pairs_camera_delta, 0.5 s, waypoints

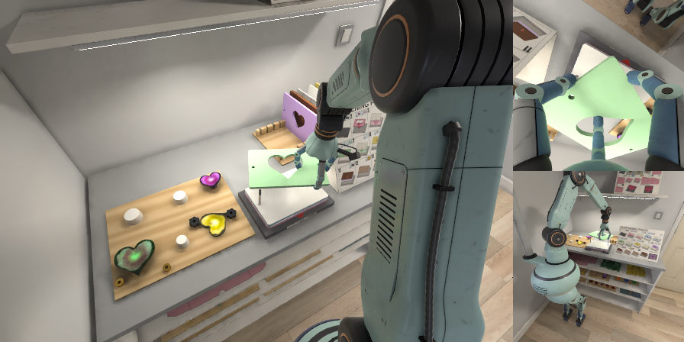R 181 4 743, -1 69 73, -89 32 -31, 83, tips 0 -44 146, 45 26 147, -46 26 147. Base. Head -27 46. Camera 1561, 0 -69 -72

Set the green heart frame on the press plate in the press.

position x=+11 y=-8 z=+17 rotation rx=+0.8 ry=-16.3 rz=-16.9 grip=-14 thumb thumb_x=+0 thumb_y=+27 thumb_z=-8 index index_x=-38 index_y=-19 index_z=-11 middle middle_x=+38 middle_y=-22 middle_z=-12 | base forward=+0 left=+0 turn_left=+0.0 | head pan=+0.0 tilt=+0.1
